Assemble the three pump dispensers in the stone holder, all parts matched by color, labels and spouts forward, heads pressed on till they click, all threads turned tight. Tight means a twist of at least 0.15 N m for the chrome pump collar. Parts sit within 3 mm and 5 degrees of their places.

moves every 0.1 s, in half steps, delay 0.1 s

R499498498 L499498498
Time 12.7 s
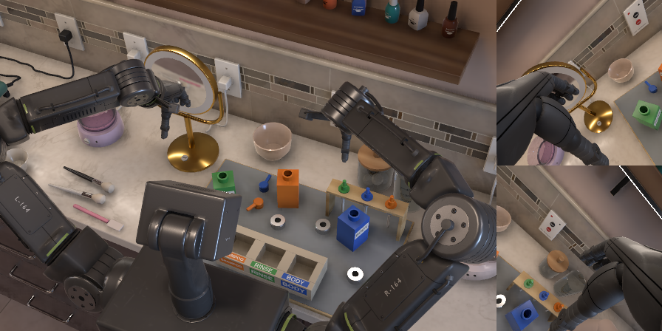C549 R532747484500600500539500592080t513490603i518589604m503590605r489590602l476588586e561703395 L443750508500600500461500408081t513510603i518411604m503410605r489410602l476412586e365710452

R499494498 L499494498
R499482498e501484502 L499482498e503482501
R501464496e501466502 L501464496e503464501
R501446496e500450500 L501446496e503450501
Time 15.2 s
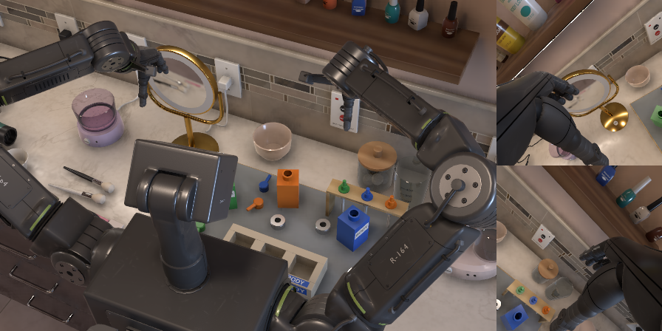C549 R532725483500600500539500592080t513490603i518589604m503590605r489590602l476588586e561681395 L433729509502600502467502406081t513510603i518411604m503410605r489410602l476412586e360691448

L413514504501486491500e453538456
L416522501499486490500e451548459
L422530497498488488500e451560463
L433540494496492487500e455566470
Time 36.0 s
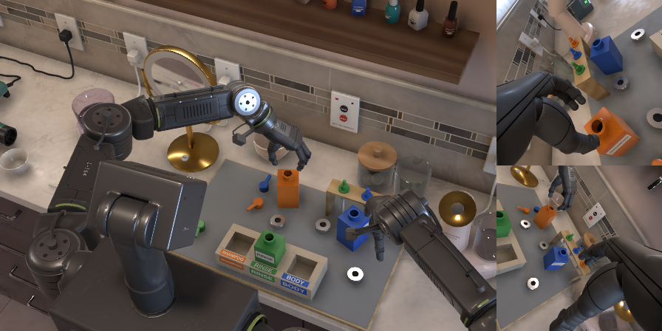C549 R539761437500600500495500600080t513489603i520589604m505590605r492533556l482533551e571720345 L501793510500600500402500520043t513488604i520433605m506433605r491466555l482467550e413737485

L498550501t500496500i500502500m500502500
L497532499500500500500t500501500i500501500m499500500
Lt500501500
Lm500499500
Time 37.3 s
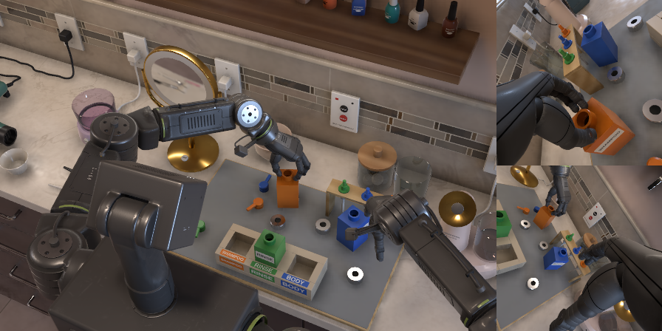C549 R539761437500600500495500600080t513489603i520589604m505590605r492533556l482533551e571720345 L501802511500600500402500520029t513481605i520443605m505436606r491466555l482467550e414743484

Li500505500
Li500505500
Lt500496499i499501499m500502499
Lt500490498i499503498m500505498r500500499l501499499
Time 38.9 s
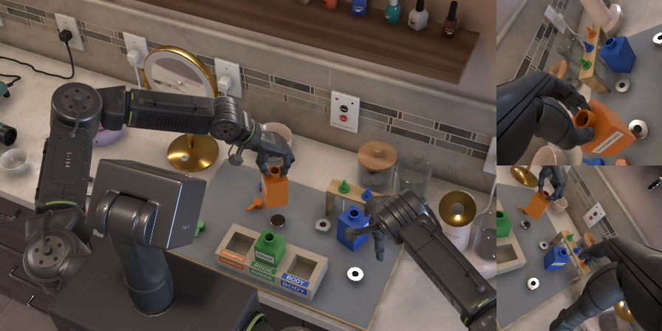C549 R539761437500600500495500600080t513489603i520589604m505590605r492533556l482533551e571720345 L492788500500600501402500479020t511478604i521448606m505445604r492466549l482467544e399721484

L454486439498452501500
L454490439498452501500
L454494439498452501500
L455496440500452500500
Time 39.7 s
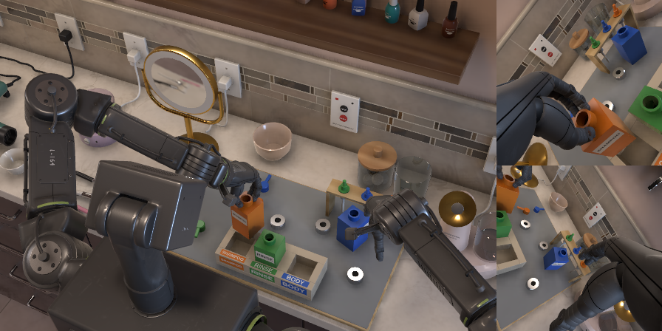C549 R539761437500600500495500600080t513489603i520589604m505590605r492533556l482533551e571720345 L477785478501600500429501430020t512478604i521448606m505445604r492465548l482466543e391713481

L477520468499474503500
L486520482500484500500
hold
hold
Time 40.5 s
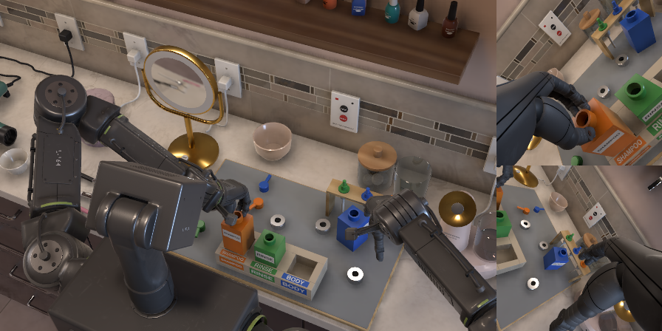C549 R539761437500600500495500600080t513489603i520589604m505590605r492533556l482533551e571720345 L472789472500600500443500418020t512478604i521448606m505445604r492465548l482466543e395715482

L498500501500498500500
L498500501504494499500
L498502501506490500500
L497504499506490500500
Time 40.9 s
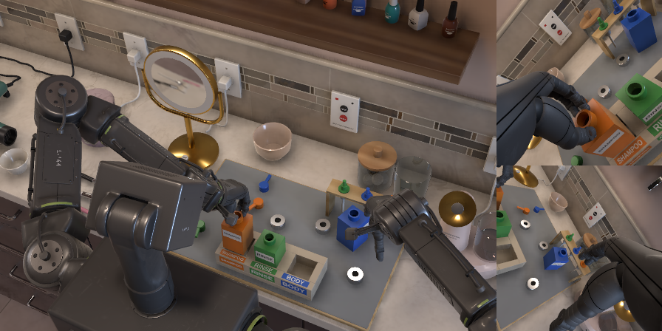C549 R539761437500600500495500600080t513489603i520589604m505590605r492533556l482533551e571720345 L472789472500600500444501417020t513479604i520448606m505446603r492465547l482465542e395716482

L497506499504494499500
L497508499
L497510499
L497512499
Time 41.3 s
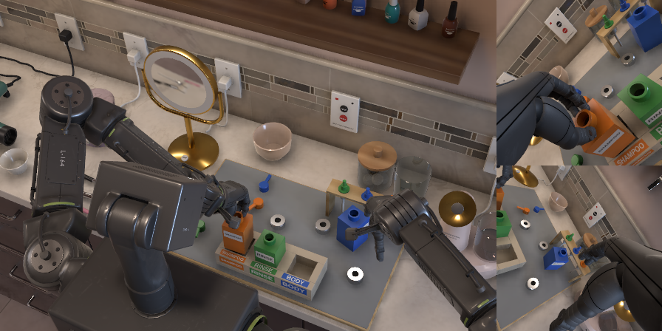C549 R539761437500600500495500600080t513489603i520589604m505590605r492533556l482533551e571720345 L472790472501600503448503415020t514479604i520448606m505446603r492465547l482465542e397717483

L497512499
L497514499
L497498499
Lt502486497i498512496r500499500
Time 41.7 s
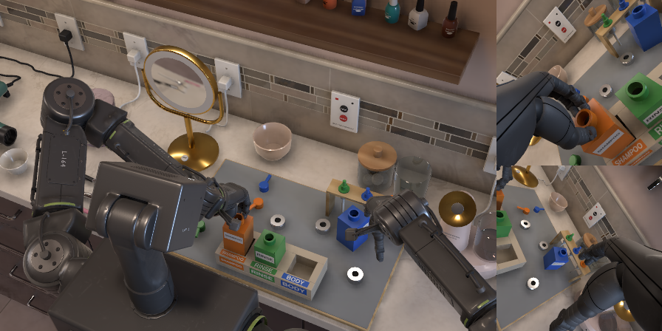C549 R539761437500600500495500600080t513489603i520589604m505590605r492533556l482533551e571720345 L473791472501600503448503415020t514479604i521447606m505446603r492465547l482465542e398718483

Li497513495
hold
hold
hold
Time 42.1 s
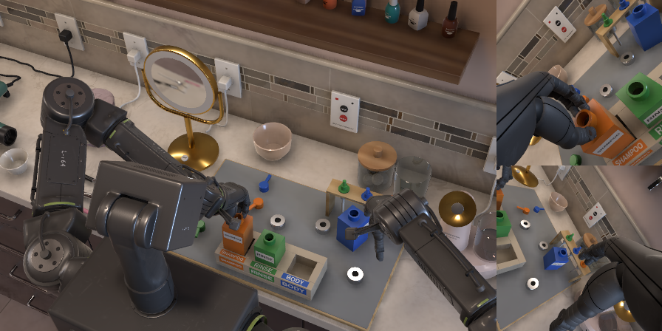C549 R539761437500600500495500600080t513489603i520589604m505590605r492533556l482533551e571720345 L472791472501600503448503415020t513479604i520448606m505446603r492464547l482465542e397718483

L498490501496500501500
L498484501494500502500
L498484501
L497490499
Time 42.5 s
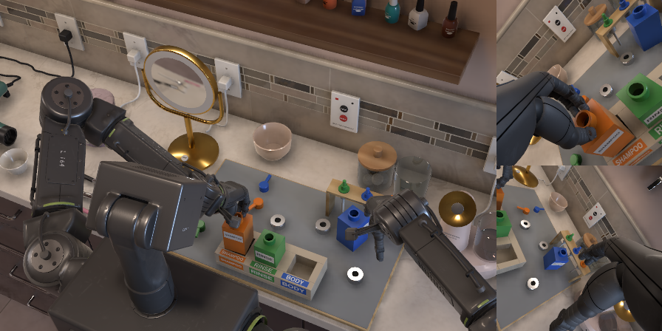C549 R539761437500600500495500600080t513489603i520589604m505590605r492533556l482533551e571720345 L473790472500600501448501415020t513479605i519448606m505446603r492464547l482465542e397717483

hold
hold
hold
L497500499500502500500
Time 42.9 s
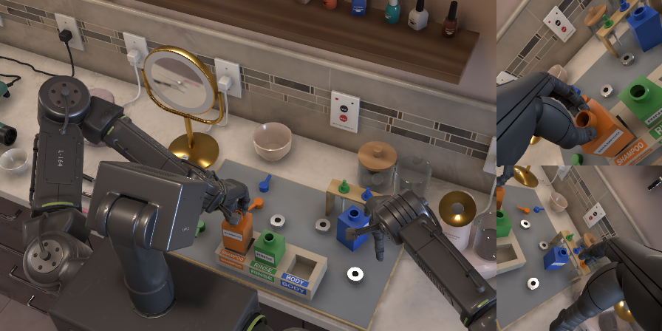C549 R539761437500600500495500600080t513489603i520589604m505590605r492533556l482533551e571720345 L472789472500600501448501415020t513479605i519448606m505446603r492464547l482465542e396716482

L497500499499506498500t501486497m500501500
L497500499499510496500
L497500499498512494500
L496500500499510496500
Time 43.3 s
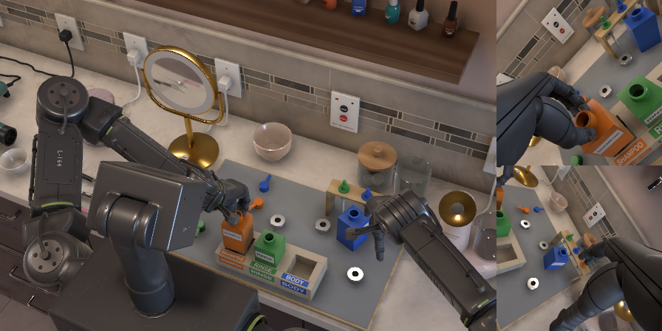C549 R539761437500600500495500600080t513489603i520589604m505590605r492533556l482533551e571720345 L473789472501600500445501416020t512479605i519448606m505446604r492464547l482465542e395717482

L497504499
L497506499
L499510498t504486496i499512496
L499510498
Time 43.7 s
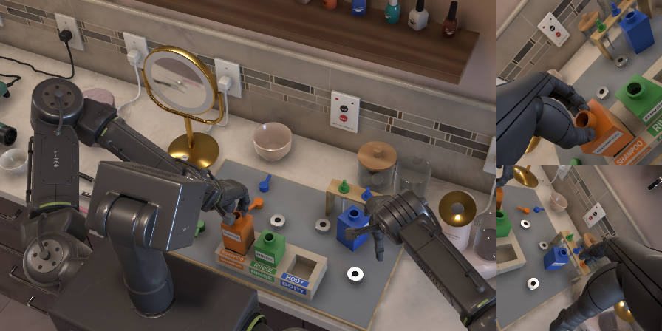C549 R539761437500600500495500600080t513489603i520589604m505590605r492533556l482533551e571720345 L472790472502600499442501419020t511479605i519448606m505446604r492464547l482465542e393718482

L497512499
L497512499
L497498499i498509496
hold
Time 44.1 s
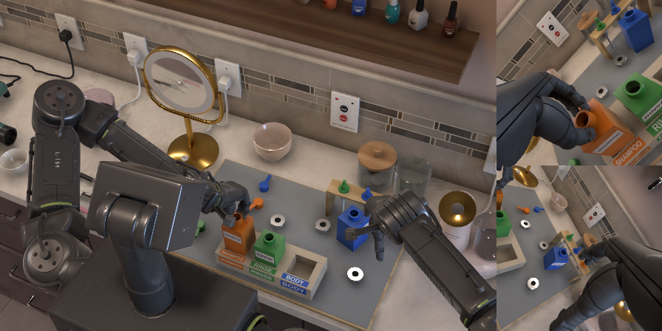C549 R539761437500600500495500600080t513489603i520589604m505590605r492533556l482533551e571720345 L472791472503600500442501419020t512479604i521449606m505446604r492464547l482465542e393719483

Li498511496
hold
hold
hold
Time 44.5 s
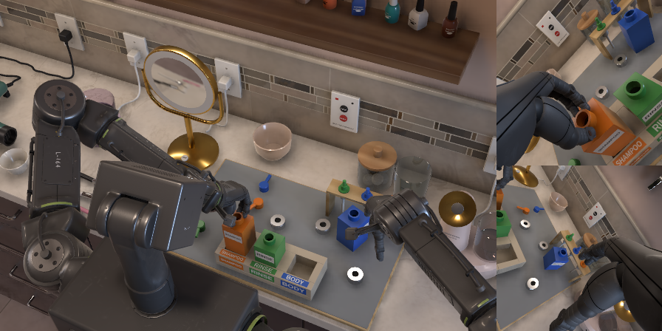C549 R539761437500600500495500600080t513489603i520589604m505590605r492533556l482533551e571720345 L473791472502600499442501419020t513479604i521448605m505446604r492464547l482465542e393719483

L497490497501500502500
L497484499501500504500
L499484498
hold
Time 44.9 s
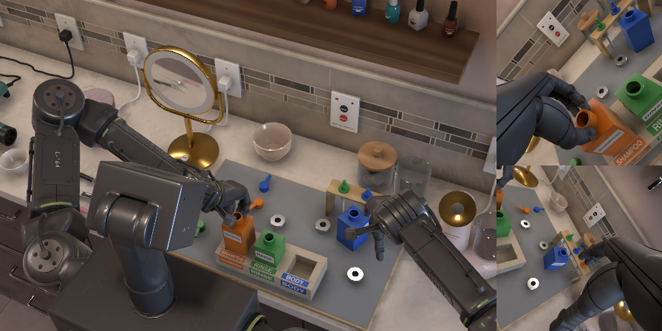C549 R539761437500600500495500600080t513489603i520589604m505590605r492533556l482533551e571720345 L472790472501600500442501419020t513479604i521448605m505446604r492464547l482465542e393718482

L497496499501500502500
hold
hold
hold
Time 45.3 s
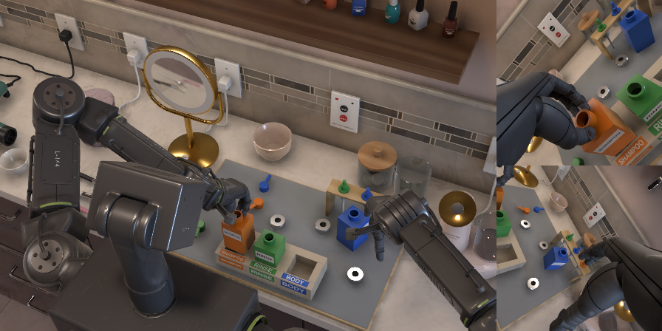C549 R539761437500600500495500600080t513489603i520589604m505590605r492533556l482533551e571720345 L472789472500600500442500419020t513479604i521448605m505446604r492464547l482465542e394717482

hold
L499500496502498499500
L499500496504492500500e521486498
L499502498505490502500
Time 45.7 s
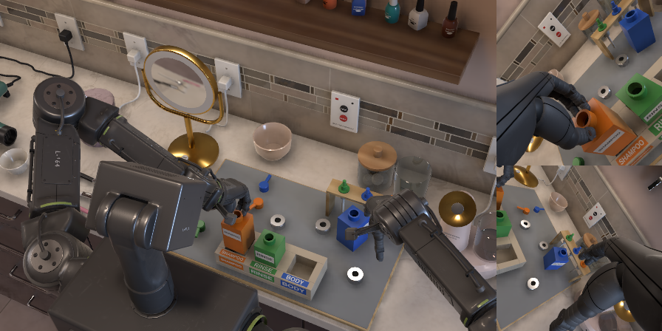C549 R539761437500600500495500600080t513489603i520589604m505590605r492533556l482533551e571720345 L472789472500600501442501418020t513479604i521448605m505446604r492464547l482465542e394717482

L499504498504492500500e526480496
L499506498
L497510499
L497512499
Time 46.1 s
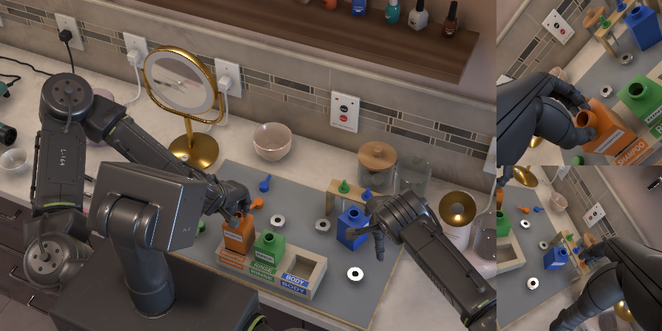C549 R539761437500600500495500600080t513489603i520589604m505590605r492533556l482533551e571720345 L473790472500600503446502416020t513479604i521448605m505446604r492464547l482465542e398714482

L497514499
L497512499
L497512499
L497512499
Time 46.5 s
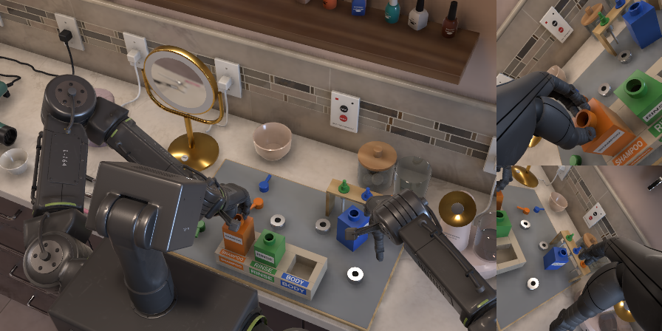C549 R539761437500600500495500600080t513489603i520589604m505590605r492533556l482533551e571720345 L473792472500600503446502416020t513479604i521448605m505446604r492464547l482465542e399716482

L497512499
L497512499
L497512499
L497512499
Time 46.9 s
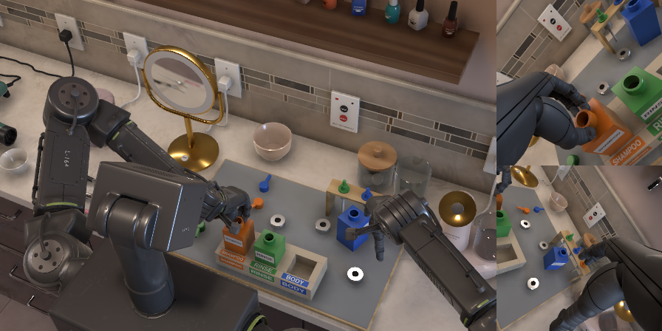C549 R539761437500600500495500600080t513489603i520589604m505590605r492533556l482533551e571720345 L472795472500600503446502416020t513479604i521448605m505446604r492464547l482465542e399717483

L497512499
L497514499
L497514499e509504501
L497512499
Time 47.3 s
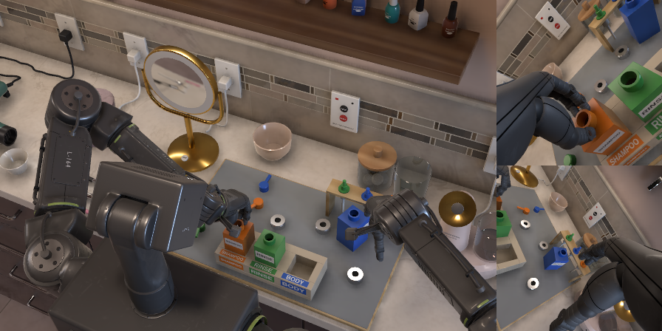C549 R539761437500600500495500600080t513489603i520589604m505590605r492533556l482533551e571720345 L472797472500600503446502416020t513479604i521448605m505446604r492464547l482465542e400719483

L499512498t504486497i497512496m499502499
L499508498
L497498499
hold
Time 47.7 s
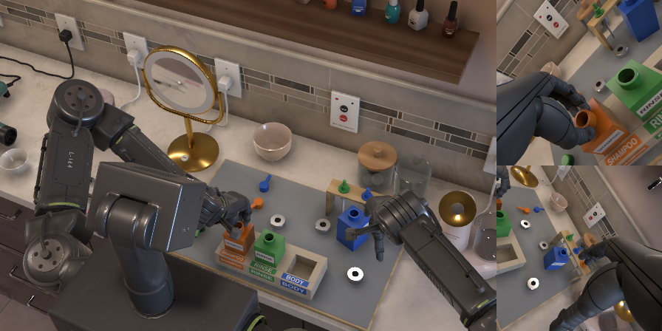C549 R539761437500600500495500600080t513489603i520589604m505590605r492533556l482533551e571720345 L472799472500600503446502416019t512479604i521448606m505446604r492464547l482465542e401720483

hold
hold
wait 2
R496500517500492500500t500502501i500495501m500498500 L499500498500502500500t503489497i498510496
R494502539500484500500t500507501i500490501m500492500 L499500498500504500500t501496499i499504499m500501500
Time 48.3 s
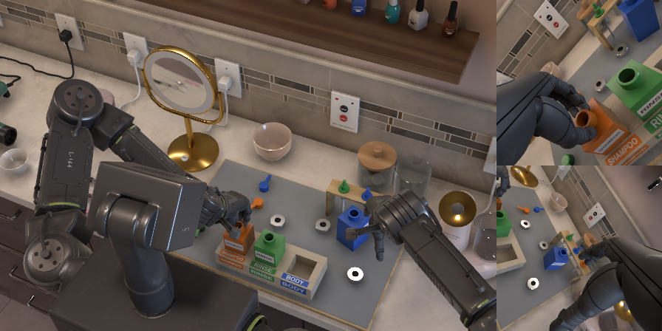C549 R539761437500600500495500600080t513489603i520589604m505590605r492533556l482533551e571720345 L472798472500600503446502416019t513479605i521448606m504446603r492464547l482465542e400720483

R492508566500474500500t500511501i500486501m500488500 L497498499t500501500i500499500m500499500
R491518585500466500500t500512501i500488500m500488500 L497494499500502500500t500501500
R491528596500460500500t500512500i500489500m500488500 L497478499500502500500t500501500i500498500m500498500
R490538601502456499500t500511500i500496500m500489500 L497456499500504500500t500502500i500498500m500497500
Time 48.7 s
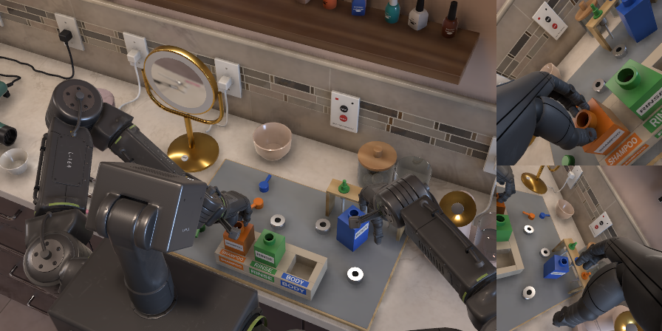C549 R538762447500600499481501598064t513500605i520575606m505578605r492533556l482533551e571716355 L472798472500600503444502417023t513481605i521446606m504445604r492464547l482465542e400719483

R490548601502454499500t500504500i500496500m500495500e491504613 L496430500500510500500t500505500i500494500m500494501r500500501l500500501
R489558597503454501500i501500500m500499500e487520615 L492410501498516501500t500509500i500487500m500488501r500502503l500501503
R490568590503454501500t500513499i500493499m500495499r500500499l500500499 L483392507498520501500t500507500r500503503l501502503
R492576583503454501500t500501500i500499500m500498500r500501500 L472386511498524501500t500504500m501494501r500501504l501501504e411440460
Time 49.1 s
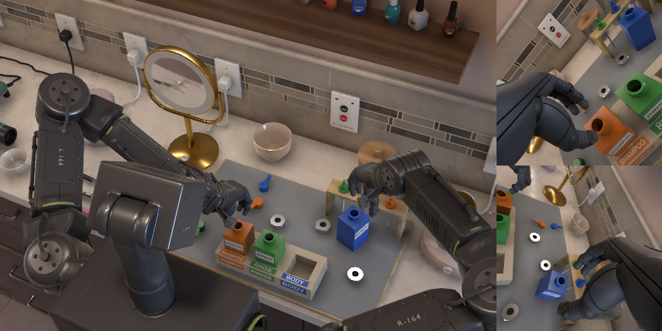C549 R537770465500600499455501589049t513508605i520569606m505570605r492533556l482533551e570715375 L472788473499600503440502420034t513485605i521440606m504439604r492464548l482465544e395713481

R492582566504456499500t500508499i499495499m500494499 L456388519497526499500r500500503e391458453
R493584548502460499500t500496500i500502500m500501500 L438400529497526499500i499500500r500500502l500500502
R494572528502468499500 L418424539497526499500r500500502
R497556514502478499500 L406450546498526501500l500500501
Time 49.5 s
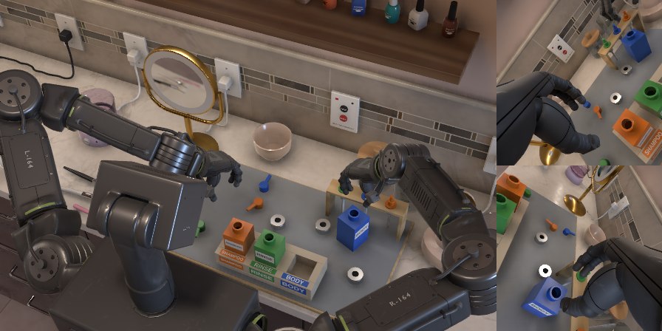C549 R536784478500600499433501574038t513515604i519565605m505565605r492534556l482533550e567725391 L465769476500600502429501430044t513489605i520432606m505433605r492466552l482467547e376705473

R498532505502488499500 L402474547498524501500r500500502l500500501
L410490544498522501500l500500501
L426498536501516502500r500500502l500500501
R501500497 L446500526501512502500l500500501
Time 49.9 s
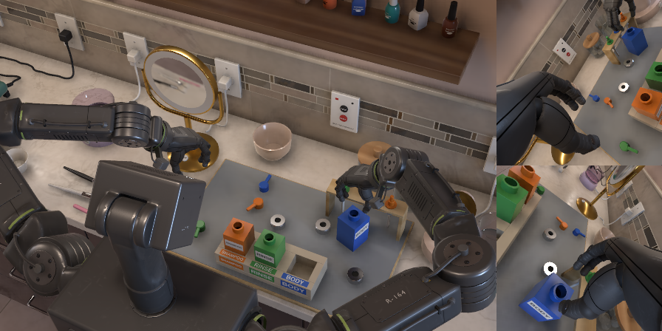C549 R535792480500600500426500567044t513511604i520567605m505567605r492534556l482533550e566731395 L449762484501600500419501441044t513489605i520433606m505433605r492466554l482467548e354715464

L469500514501508502500
hold
hold
hold
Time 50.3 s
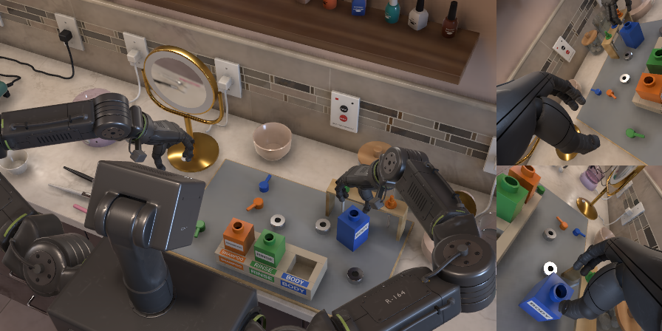C549 R535792480500600500426500567044t513511604i520567605m505567605r492534556l482533550e566731395 L442762488500600500416500446044t513489605i520433606m505433605r492466555l482467549e348721460

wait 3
R499498496 L500498496
R500496494
hold
hold
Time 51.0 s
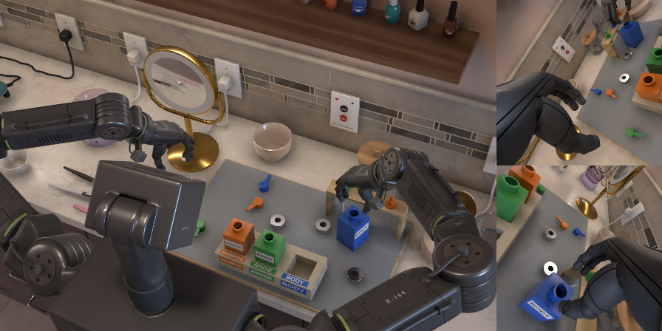C549 R535792480500600500426500567044t513511604i520567605m505567605r492534556l482533550e566731394 L442762488500600500416500446044t513489605i520433606m505433605r492466556l482467549e348721460

hold
R499500498
R499502498t500503500i500497500m500498500
R500512500500498500500t500507499
R500524500t501523496i499490499m500490498r500500498l500500499
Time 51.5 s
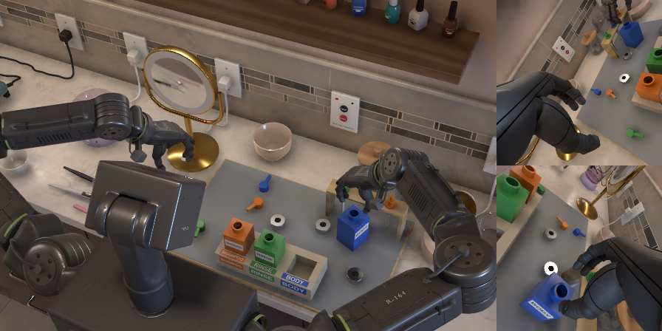C549 R535792479500600500426500567043t513511605i520567605m505567605r492534556l482533550e566731394 L442762488500600500416500446044t513489605i520433606m505433605r492466556l482467549e348721460

R500536500t500505500i500498500m500498500r500499500l501500500
R500544500t500495501i500501501m500501501l500500501
R500540500i501504501r500500501e495518510
R499532498e496514506
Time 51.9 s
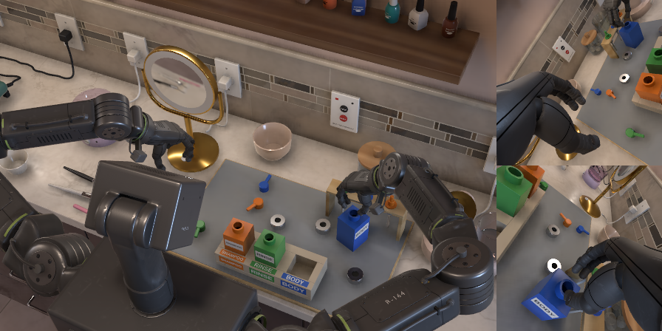C549 R535798480500600500425500566029t513521604i519562605m505563605r492533555l482533550e565734395 L442762488500600500416500446044t513489605i520433606m505433605r492466556l482467549e348721460

R499518498e497508503
Re498506505
hold
hold
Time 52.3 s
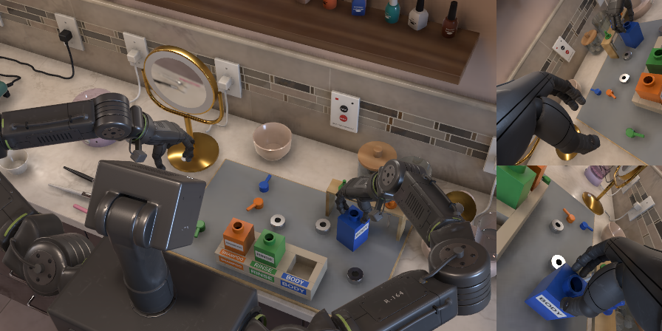C549 R535802480500600500425500566037t513515605i520564606m505565605r492534556l482533550e565736396 L442762488500600500416500446044t513489605i520433606m505433605r492466556l482467549e348721460

hold
Rt500504500i500496500m500497500
Rt500506500i500494500m500495500
Rt500506500i500494500m500495500
Rt500505500i500494500m500495500
